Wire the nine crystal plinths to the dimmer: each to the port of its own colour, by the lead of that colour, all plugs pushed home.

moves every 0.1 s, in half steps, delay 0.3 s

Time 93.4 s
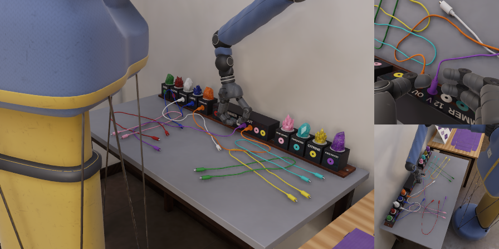C524 R553660626525593475422535552018t500479658i515519660m485520660e585515583

R481486478501426506500e524478469
R482488480501424506500
R483490477499426507500e547508427
R485490476499426507500e547516415
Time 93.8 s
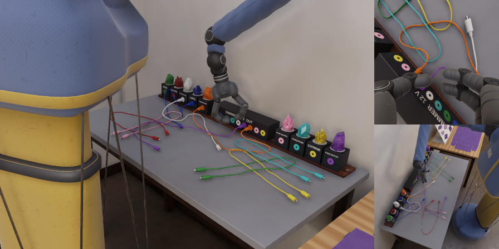C524 R548656621530595495405530497018t500479658i515519660m485520660e591507578

R489492476499424507500e543498420
R490492481498426508500e536488428
R490494481497428506500e534486432
R490496481497426506500e532484433
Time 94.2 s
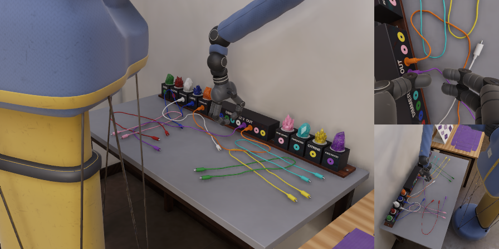C524 R545654617525596509417526451018t500479658i515519660m485520660e597507567

R491496480496424505500e528486437
R491496480496424505500e521486446
R491498480493424504500e521498446
R491500480493424504500e522530427
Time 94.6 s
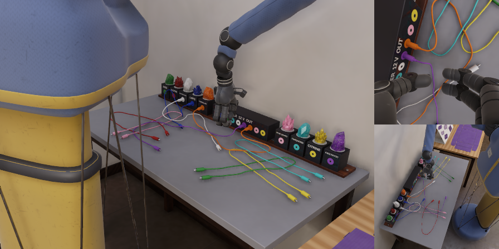C524 R543654614513598516456521413018t500479658i515519660m485520660e604504554

R491500480492424502500e519530438
R493498479493424499500e510508467
R490500482495424498500e506512477
R489502479493424499500e504514482
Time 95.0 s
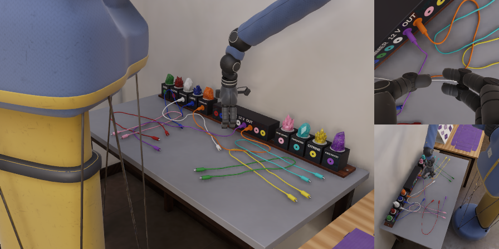C524 R541654608500599514518514403018t500479658i515519660m485520660e609506540

R488502477492424498500
R490500481495424496500
R489504479494424494500
R487504475494424494500e496512509
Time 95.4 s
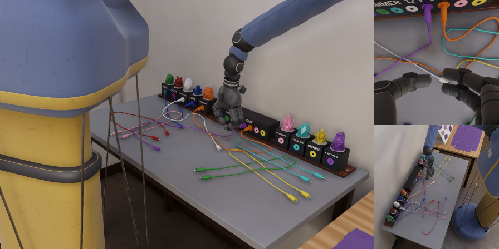C524 R539655605495599509563510423018t500479658i515519660m485520660e610507537

R486506474496424493500e496520505
R487510473498424492500e494508515
R487516473498428492500
R486526474497444495500
